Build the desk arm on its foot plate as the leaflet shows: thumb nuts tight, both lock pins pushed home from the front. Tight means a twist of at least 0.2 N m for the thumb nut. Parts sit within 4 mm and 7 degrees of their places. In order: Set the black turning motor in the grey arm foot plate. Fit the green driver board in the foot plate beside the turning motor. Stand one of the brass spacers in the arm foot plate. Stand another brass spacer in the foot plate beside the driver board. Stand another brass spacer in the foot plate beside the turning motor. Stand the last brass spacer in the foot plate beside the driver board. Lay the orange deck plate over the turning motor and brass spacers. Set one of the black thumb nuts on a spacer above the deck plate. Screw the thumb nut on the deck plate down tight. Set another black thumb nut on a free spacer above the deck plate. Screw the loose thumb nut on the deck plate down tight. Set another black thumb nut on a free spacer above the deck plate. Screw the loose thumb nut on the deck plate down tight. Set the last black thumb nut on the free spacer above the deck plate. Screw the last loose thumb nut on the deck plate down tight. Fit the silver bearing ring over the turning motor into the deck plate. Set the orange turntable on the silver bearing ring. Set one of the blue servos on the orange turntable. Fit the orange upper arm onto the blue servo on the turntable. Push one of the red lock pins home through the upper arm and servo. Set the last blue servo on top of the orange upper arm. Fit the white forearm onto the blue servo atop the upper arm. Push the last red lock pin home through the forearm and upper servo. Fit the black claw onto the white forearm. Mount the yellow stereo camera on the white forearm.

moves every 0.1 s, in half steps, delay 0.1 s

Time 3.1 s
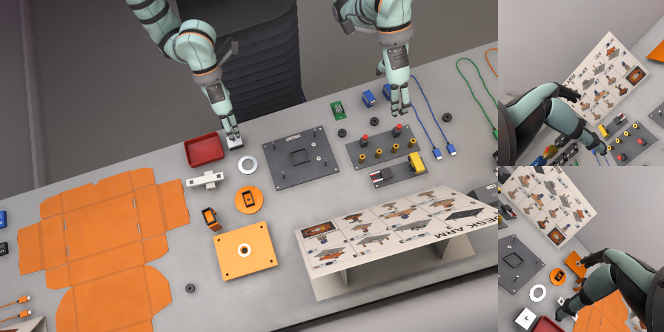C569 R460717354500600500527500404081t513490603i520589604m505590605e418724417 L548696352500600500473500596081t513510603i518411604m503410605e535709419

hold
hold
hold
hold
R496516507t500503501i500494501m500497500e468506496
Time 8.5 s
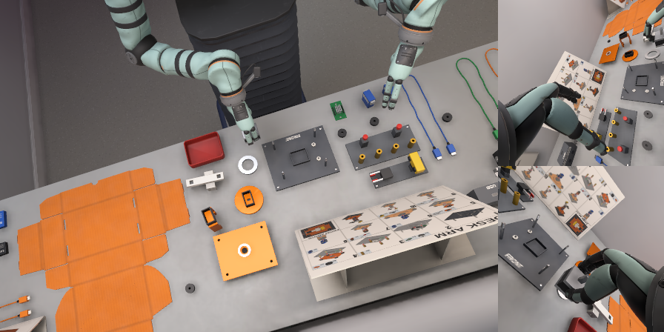C569 R471751358500600500527500404030t513517605i520559606m505559605e396724414 L555714366500600500538500592081t513510603i518411604m503410605e549715438

R609522468500500500500e581462417 L516542535500548500500e516502527
R598550473e581468449 L509526526500532500500e513500517
R576560481e567474471 L504510515502516499500e508498508
R551560488 L500500506
R525552493 L497496503500500500500
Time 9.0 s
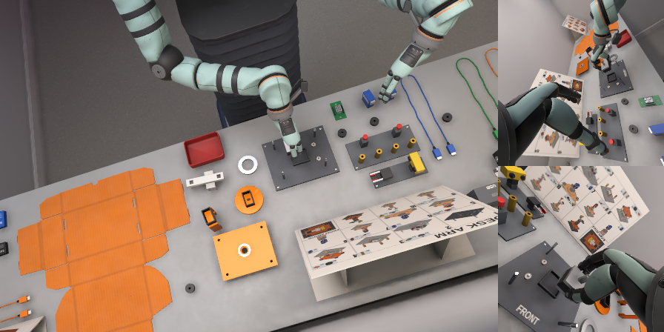C569 R497762351499600501527501404030t513517605i520559606m505559606e418716396 L559723373500600500566500575081t513510603i518411604m503410605e552716445

R506542498
R498522501
R496506501
hold
hold
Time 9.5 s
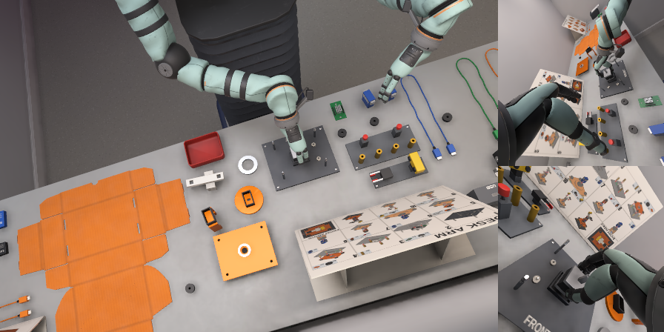C569 R500770350500600500527500404030t513517605i520559606m505559606e422714395 L558723373500600500566500575081t513510603i518411604m503410605e552716445

Rt501521494i499489497m500490496
hold
L495494504
R496496501
hold
L496496501
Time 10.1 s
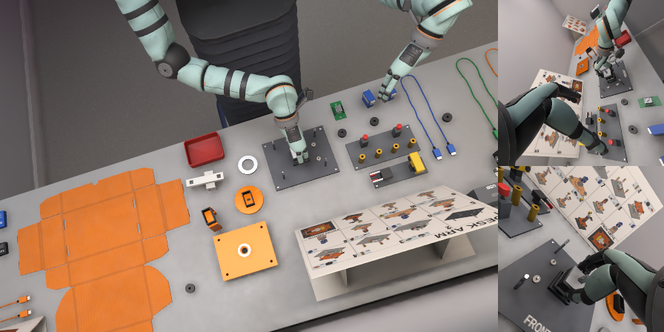C569 R499770350500600500527500404030t513517605i520559606m505559605e422714395 L558722373500600500566500575081t513510603i518411604m503410605e552716445

hold
hold
R499498502498500501500
R499502502
R499504502498500501500
R498506501
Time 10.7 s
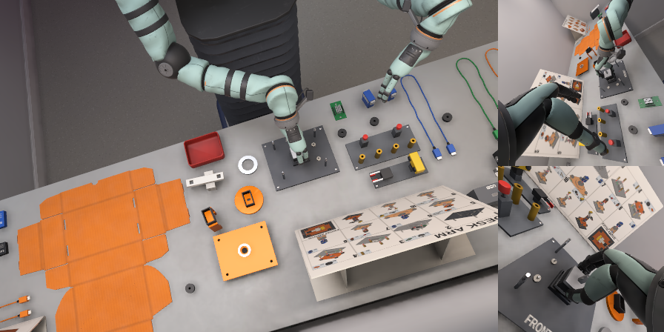C569 R499771350499600499527500404030t513517605i520559606m505559605e422714396 L558722373500600500566500575081t513510603i518411604m503410605e552716445

R498508501
R498510501
R498508501
R496508501
hold
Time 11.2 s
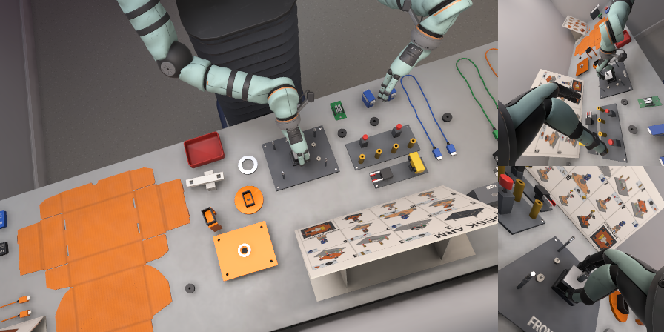C569 R500773350499600499527499404030t514517605i520559606m505559605e424714396 L558722373500600500566500575081t513510603i518411604m503410605e552716445

hold
hold
hold
hold
hold
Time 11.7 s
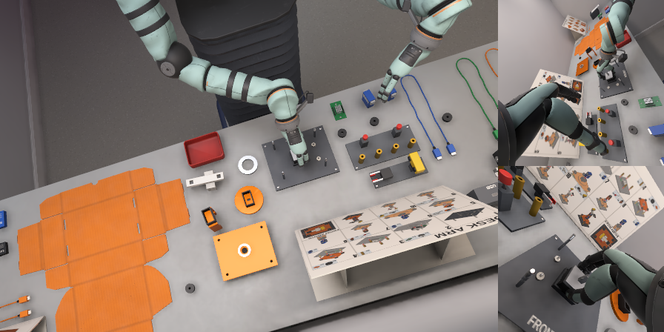C569 R500774350499600499527499404030t513517604i520559605m505559605e424714396 L558722373500600500566500575081t513510603i518411604m503410605e552716445

Lm500501500
Li498500500m500513500
Li497500500m500540488
Li496500500m501546471
Li497500500m502535461
Lm502515469
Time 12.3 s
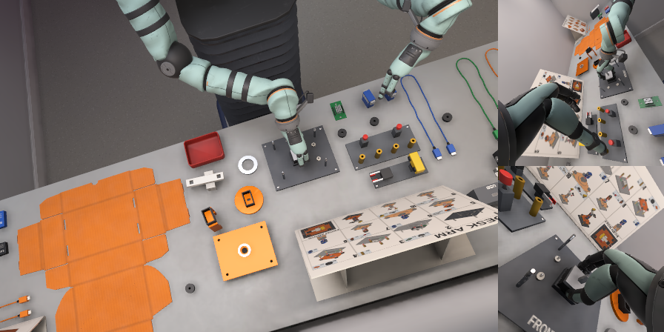C569 R500774350499600499527499404030t513517604i520559605m505559605e424714396 L558722373500600500566500575068t513510603i515411604m504448593e552716445

hold
hold
hold
Rt501511498i499495499m500495499 L488512508500490500500t500495501i500505501
Rt500501500i500499500m500499500 L475532513500478500500t500489501i500511501
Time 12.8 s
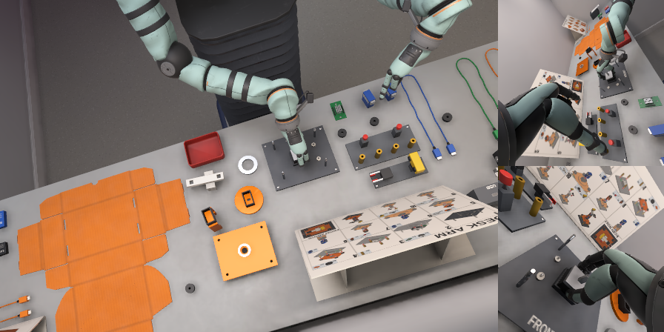C569 R500774350499600499527499404030t513517604i520559605m505559605e424714396 L558722373500600500566500575061t513510603i513412604m505463563e552716445

Rt500499500i500501500m500501500 L460554521500466500500t500487501i500512501e426540539
Rt500499500i500502500m500501500 L449572526502454499500t500488500i500509499e423540567
Rt500498500i500502500m500502500 L443580528502448499500t500489500i500509499e433530589
Rt500498500i500503500m500503500 L442584531499446498500t500488500i500511500e444520596
Rt500496500i500505500m500506500 L442586531498446499500t500498500i500502500e448510595
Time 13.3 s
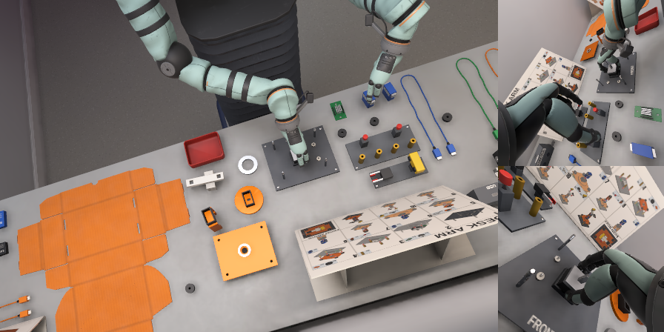C569 R500774350499600499527499404035t513514605i520562606m505562606e424714396 L547739378499600501535499594036t513494605i513428605m505463562e535725460

R498498501t500497500m500504500 L442586531498446501500t500489499i500510499m500500499e453504584
Rt500499500 L445582528500450500500t500501500i500502500m499500500e461496571
R498494501 L449574526499454498500t500497500i500505500e469494554
R498474501 L460556521498464499500t500497500i500503500e479496537
R496452501 L473536514498476501500t501481496i501518496m500500498e489498520
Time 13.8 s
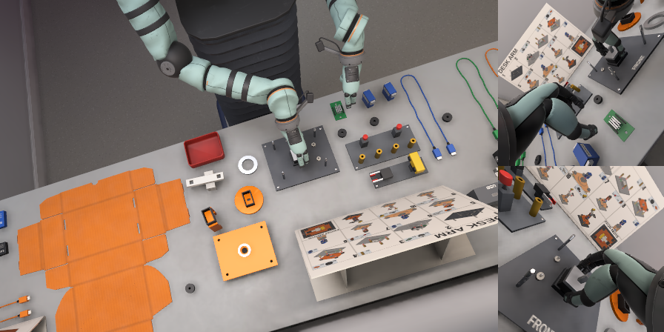C569 R500774350499600499527499404042t513512605i520566606m506566606e424714396 L533762386500600501487499599024t513487605i513437605m505463562e523726481

R487432499500496500500e475502490 L486516508t500499500i500501500m501500500e496498507
R474420495500488500500e456500485 L495502504500498500500t500495499i500504499e501498502
R443424489500474500500e421500476 Lt499507502i499492502
R412432483500460500500e387492465
R398438483502454499500e372476458 Lt500504501
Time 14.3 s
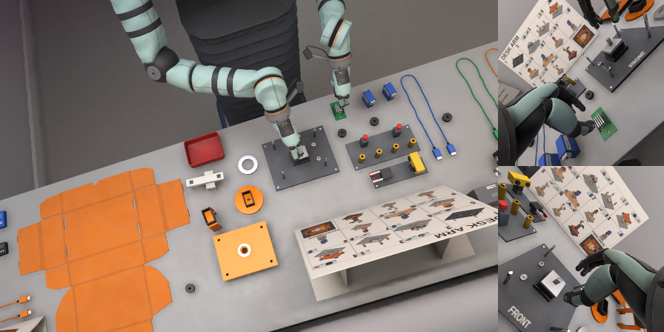C569 R493756349500600499537499407042t513512605i520567606m505566606e412714392 L529768388500600500476500597013t513479604i513443604m506463562e521725484

R395438481502452501500
R395436481502452501500
R397436481502454499500
R399436480502454499500 L501498502
R400438482502452501500
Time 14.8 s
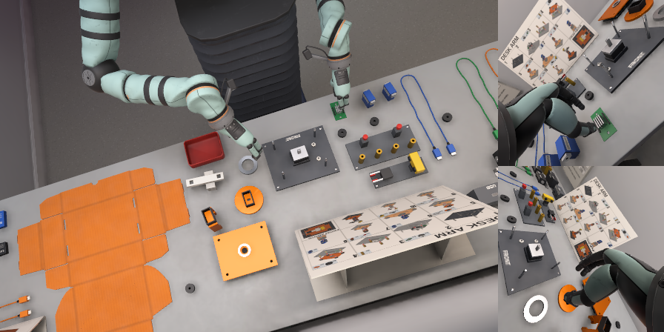C569 R465739343500600498574499433042t513512605i520567606m505567606e378702383 L529768388500600500476500597019t513483605i513439606m506463562e521726484

R402440482504454501500
R408442482504458501500
R430452486502468499500
R454466490502478499500
R478482496
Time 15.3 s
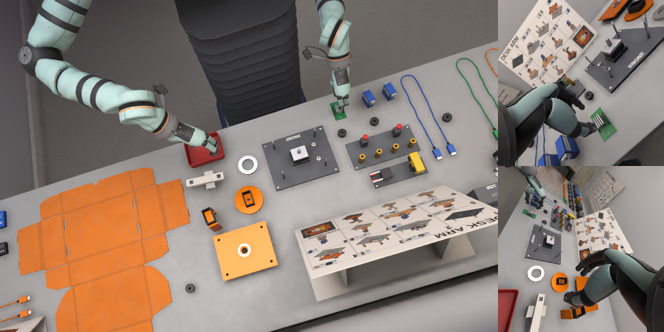C569 R440725339500600500594500467042t513512605i520567606m505567606e355681382 L529768388500600500476500597019t513483605i513439606m506463562e521726484

R496492499500498500500
hold
hold
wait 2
L502498501
R503498503
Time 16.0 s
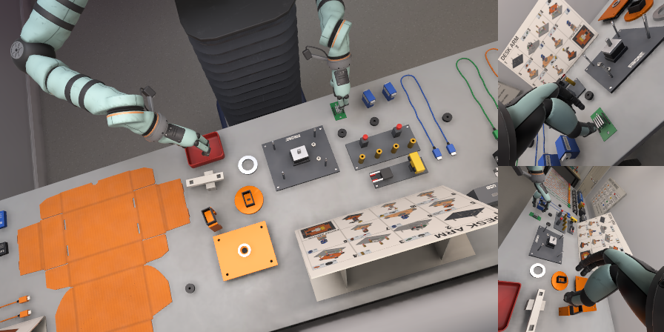C569 R437723338500600500596500471042t513512605i520567606m505567606e353678382 L529768388500600500476500597019t513483605i513439606m506463562e521726484

L503498503
hold
hold
hold
L500514500e516498500
L502532499e535496499
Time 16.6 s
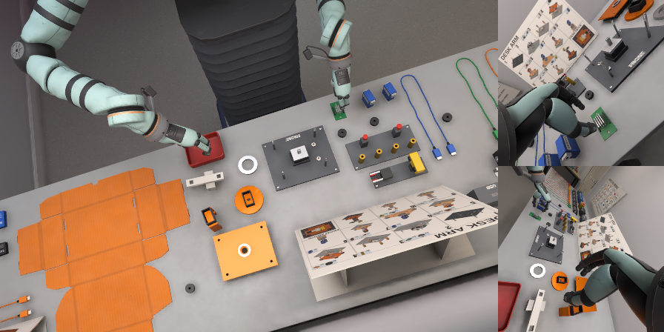C569 R438723338500600500596500471042t513512605i520567606m505567606e354679382 L529768388500600500476500597019t513483605i513439606m506463562e521726484

L502538499e539496498
L502538501t500495500i500504500e524498496
L502530501t500493500i500506500e509500495
L501518502t500493500i500506500e503500497
Lt500494500i500506500e499500498
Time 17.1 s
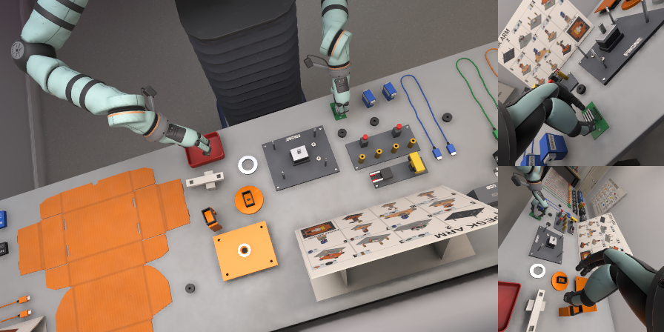C569 R438723338500600500596500471042t513512605i520567606m505567606e354678382 L530778387500600500476500597014t513479605i513442606m506463562e528725483

L501498502500498500500t500494500
L501498502t500496499i501505499
L501498502500500500500t501492497i502509497m500500498
Lt501489496i502512496m500500497
hold
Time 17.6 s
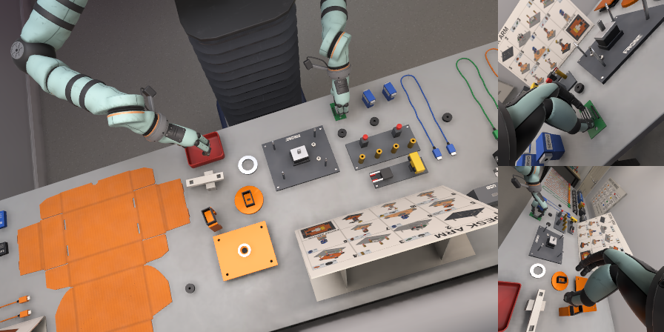C569 R438723338500600500596500471042t513512605i520567606m505567606e354678382 L530779387500600500475500597009t513476605i513446606m506463562e528725483

L501494502m500500497
L501474502
L499452498m500500497
L492430486e509502487
L484414471e514504467
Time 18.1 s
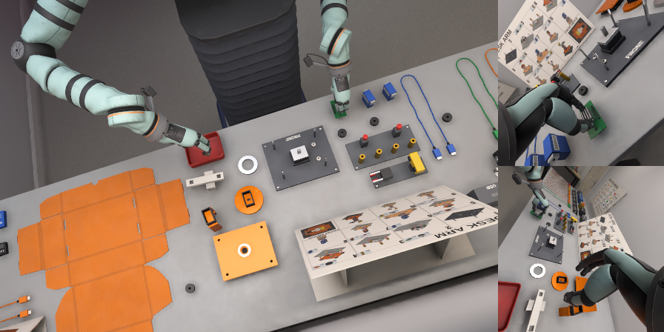C569 R438723338500600500596500471042t513512605i520567606m505567606e354678382 L530774387500600500475500597008t513476604i513446605m506463557e527725483

L475410455500498500500m500500498e513506442
L467414441e517506419
L458444422500498500500e530500398
L452482409500498500500m500499498e531490388
L455526413500498500500e518484402
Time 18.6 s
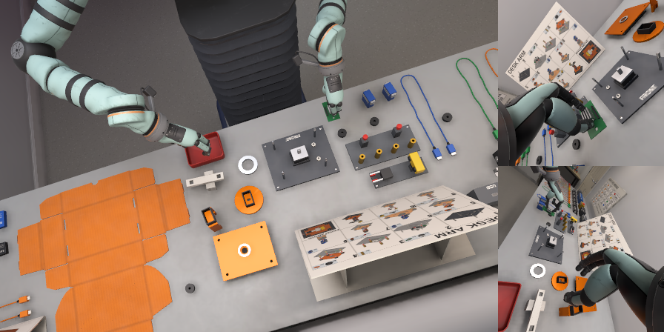C569 R438723338500600500596500471042t513512605i520567606m505567606e354679382 L521753372500600500474500597008t513476604i513446605m506463555e533726465

L461558428501498502500e502486423
L472566450e509486443
L481560470498500501500e512488461
L492550488e507492479
L499538498
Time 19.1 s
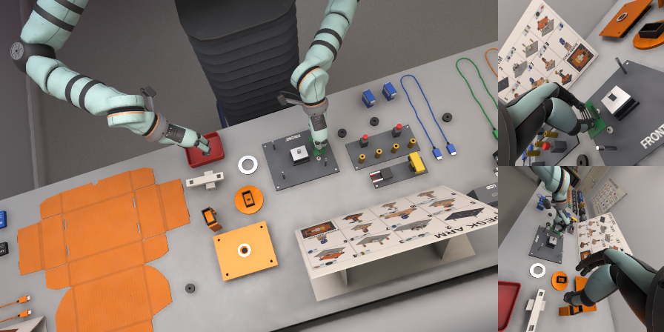C569 R438723338500600500596500471042t513512605i520567606m505567606e353678382 L512767354501600501472499596009t513476604i513446605m506462553e536722445

L501522502
hold
hold
hold
L502500506498498501500
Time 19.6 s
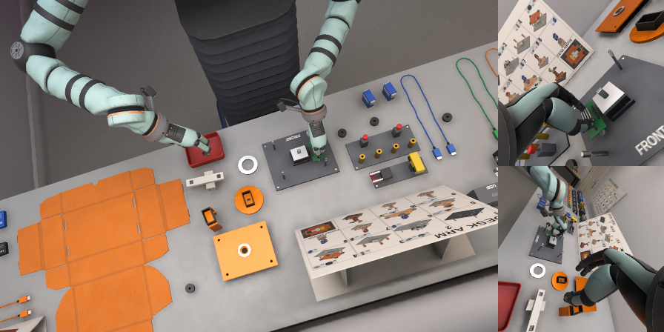C569 R438723338500600500596500471042t513512605i520567606m505567606e354678382 L511772353500600500472500596009t513476604i513446605m506462553e536722444

L502502508496496501500
L502504506494498502500
L501506504
L501506504
L501506502
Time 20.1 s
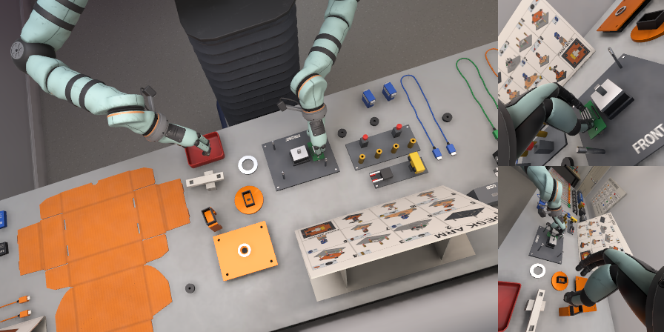C569 R438723338500600500596500471042t513512605i520567606m505567606e354678382 L512774354500600498471502596009t513476604i513446605m506462553e536722445

L501506502
L501504502
L501502502
hold
hold
Lt501492498i501508498
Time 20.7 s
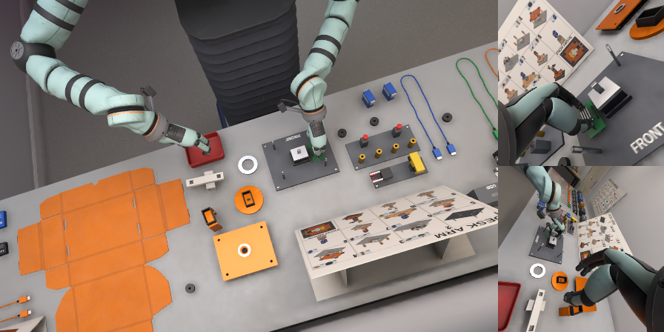C569 R438723338500600500596500471042t513512605i520567606m505567606e354678382 L512776354500600498471502596010t513476604i513445605m506462553e536722445

Lt500497499i500503499
Lt500501500i500499500
Lt500501500i500499500
Lt500502500i500499500
Lt500502500i500498500
Lt500504500i500496500
Lt500505500i500497500
Lt500505500
Lt500505500
Lt500505501
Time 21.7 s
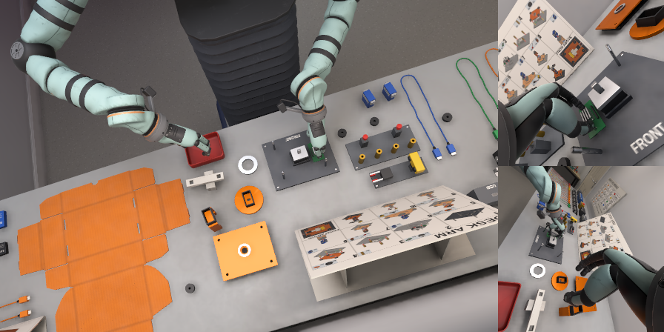C569 R438723338500600500596500471042t513512605i520567606m505567606e354678382 L512776354500600498471502596014t513479604i513442605m506462553e536722445

Lt500506501i500498500
L501496504
L501484504t500506501
L504468501500502500500t500506501
L516444498500516500500t500502500m500501502
L531422493502534499500t500498500m500500505
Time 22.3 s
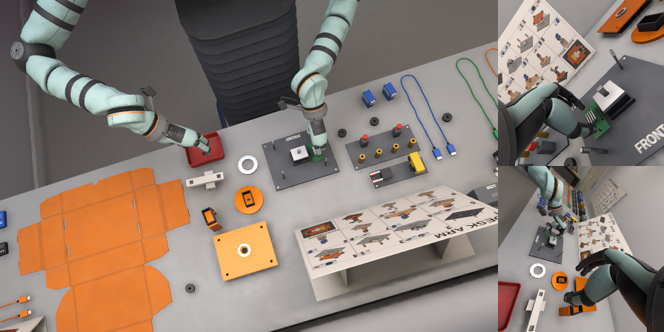C569 R438723338500600500596500471042t513512605i520567606m505567606e354678382 L512771354499600498473502596021t513484605i513440605m506462553e536722446

L546410487502550499500t500497500i500501500m500500505e596456478
L556406485502560499500m499500505e614434471
L558402484502566499500m499501504e611420467
L558400484502566501500m500500502
L558398486502566501500m500500502
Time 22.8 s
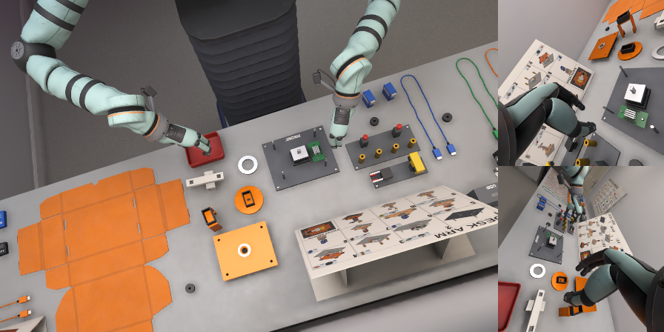C569 R438723338500600500596500471042t513512605i520567606m505567606e354678382 L526747350500600499525501597017t513481605i513440605m505463560e560709440

L556398485502566501500m500500502
L556402485502562501500
L552408486500558500500e522436461
L540426489500546500500e507456465
L525450493501532502500e502470470
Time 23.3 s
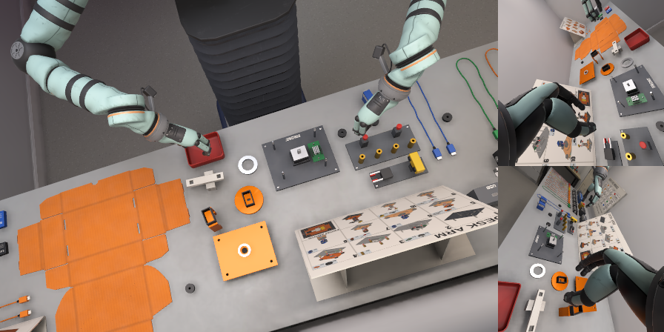C569 R438723338500600500596500471042t513512605i520567606m505567606e353678382 L540722346501600500574500567017t513481605i513440605m505464562e576687431

L512472497501516502500
L504490501
hold
hold
hold
R501504502 L501504502
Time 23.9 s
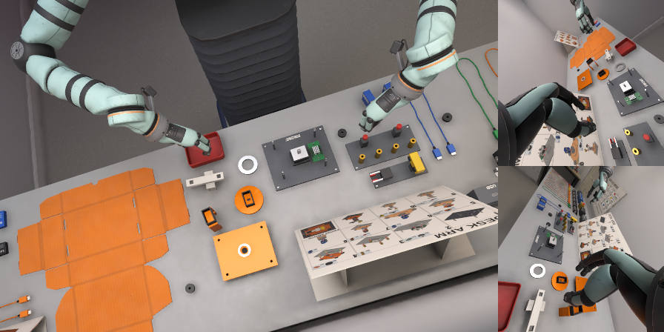C569 R438723338500600500596500471042t513512605i520567606m505567606e353678382 L543717345500600500580500559017t513481605i513440605m505464562e577683427

R501516502e501512496 L501516502e501512496
R499528502e500520492 L499528502e507522494
R499538502e497530490 L501538502e507534494
R500544500e500534492 L500544500500500500500e505540495
R500546500e500536492 L498546501e505540495
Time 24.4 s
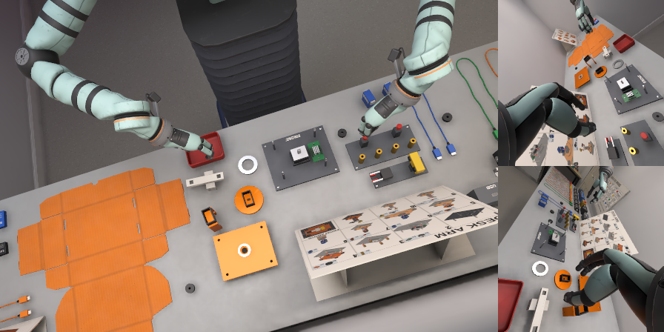C569 R438731338500600500596500471042t513512605i520567606m505567606e353683381 L543726345500600501580500559017t513481605i513440605m505464562e578687427

R499540502500500500500e500536492 L501540502e507538496
R499536504e500536492 L501536504500500500500e507538496
R499536502e500534492 L499536504e505538495
R501534502e500532492 L499534502e505536495
R501532502502500499500e499532490 L501532502e507536494
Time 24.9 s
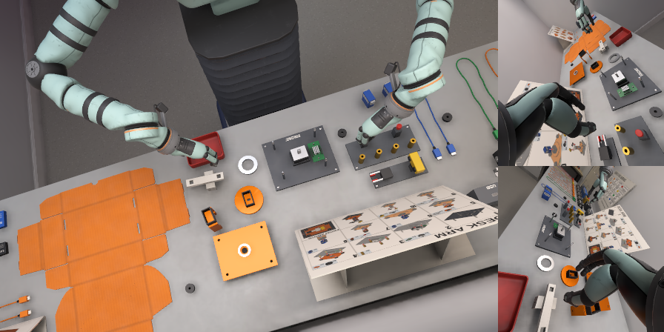C569 R438743338500600500596500471042t513512605i520567606m505567606e352693380 L543738345500600501580499559017t513481605i513440605m505464562e579699427

R499538502e499536490 L501538502e507540494
R498540501e500538492 L499542502e507542494
R500534500e499534490 L499536502e509536493
R501536502e499534490 L501534502e509536493
R499536504e499536490 L501536502e509538493
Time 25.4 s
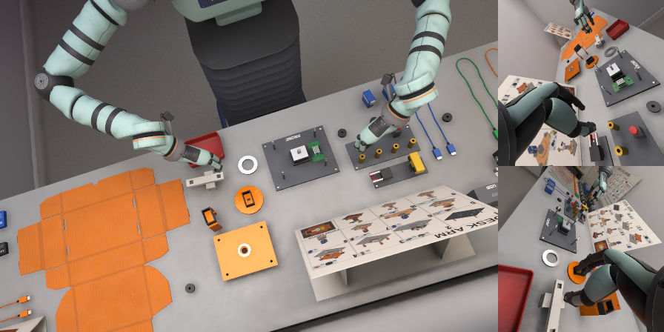C569 R438754338500600501596500471042t513512605i520567606m505567606e351702378 L543749345500600501580499559017t513481605i513440605m505464562e582709426

R499536502e497536490 L499536502e509538493
R501534502e499534488 L501534502e509536493
R501534502e499532488 L499534502e511536493
R501530502e497530488 L499530502e512534492
R501522502498500501500e497524488 L501520502e514528492
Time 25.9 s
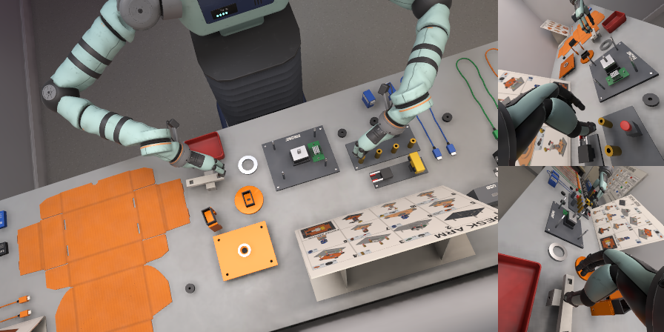C569 R438765338500600501596500471042t513512605i520567606m505567606e350711375 L543760345500600501580499559017t513481605i513440605m505464562e585719425

R499508502e498512492 L501506502e509512493
Re499502496
L499496504
hold
hold
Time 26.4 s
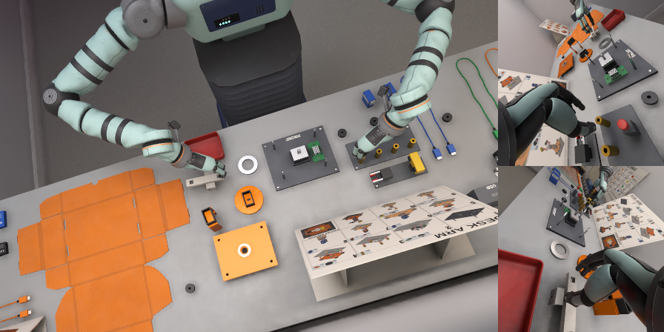C569 R438767338500600500596500471042t513512605i520567606m505567606e349714374 L543761345500600501580500559017t513481605i513440605m505464562e588722425

hold
Li500499501
R501498502 Lt500506501i501492502m500500509
Lt500516501i503483501m499492526
Lt500524499i506476499m498468539
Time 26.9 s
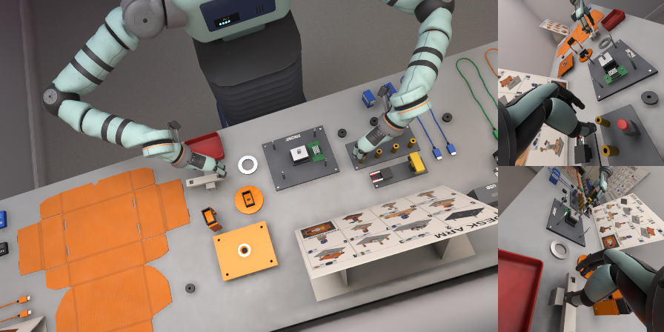C569 R438767338500600500596500471042t513512605i520567606m505567606e349714374 L543762345500600501581500559022t513484605i513435607m505464568e587723425

Lt500523498i505479497m500455533
Li504487497m501457516
Lm502474502
Lm501488499
hold
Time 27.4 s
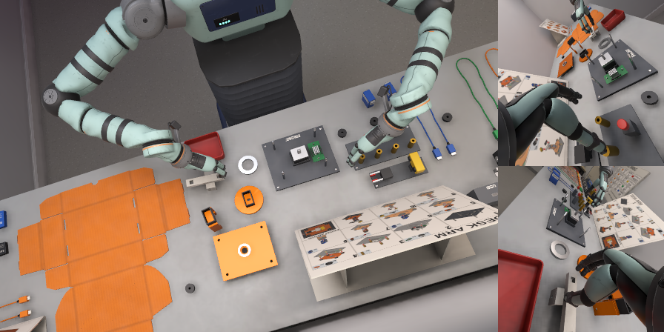C569 R438767338500600500596500471042t513512605i520567606m505567606e349714374 L543762345500600501581500559081t513510603i519413605m505414605e587723425

Li501498499m500498500
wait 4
L499500502t500497501i500499500m500501500
L499504502498502501500t500489501i500505500m500507500
Lt500484501i500510500m500512500
Li500510499m500512500
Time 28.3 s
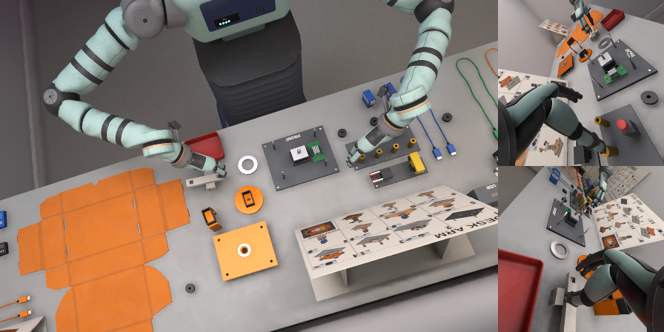C569 R438767338500600500596500471042t513512605i520567606m505567606e349714374 L542763345500600500581500559080t513506604i520416606m505413605e587723425

L499498502t500489500i500509499m500512500
Lt500488500i500511500m500512500
Lt500487500i500513500m500512500
Lt500489500i500512500m500512500
Lt500499500i500501500m500501500
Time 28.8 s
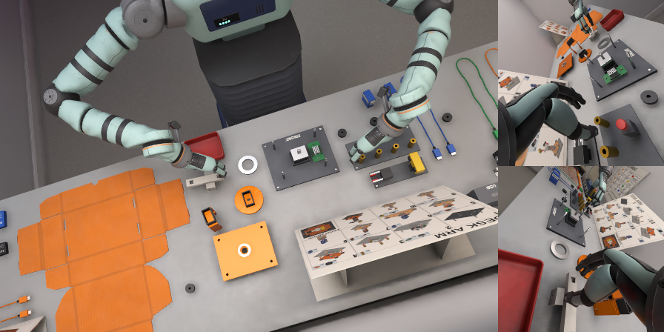C569 R438767338500600500596500471042t513512605i520567606m505567606e349714374 L542763345500600500581500559040t513486605i520434605m505432605e587723425

Lt500495499i500502500m500503500
Lt500498500i500503500m500504500
Lt500497500i500503500m500503500
Lt500501500i500501500
L501508502t500499500i500501500m500501500
